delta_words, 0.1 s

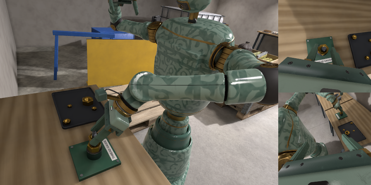R -57 88 928, 31 62 -72, -93 4 -37, 110. L -84 383 383, -59 80 -10, -18 -1 98, 42. Camera 476, 6 50 86, 99 -13 0

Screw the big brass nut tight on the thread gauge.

R left 1 L left 2 up 1 tipaway 5 ccw 20 tipright 11
